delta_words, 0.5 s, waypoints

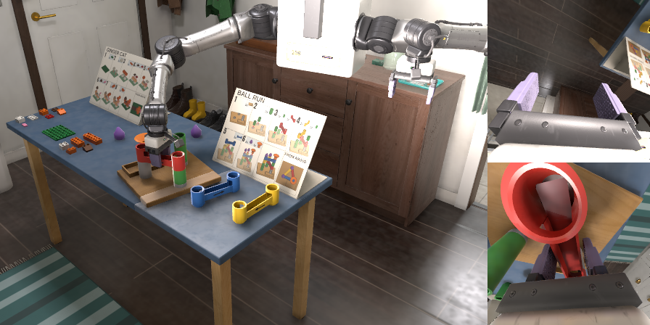R -302 807 1440, 0 100 0, -42 0 -91, 46. L 472 495 1249, 0 100 0, -87 0 49, 94. Base. Camera 915, 0 50 87, 100 1 0

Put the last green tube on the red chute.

R left 7 up 59 away 35 cw 3 open 18 L right 0
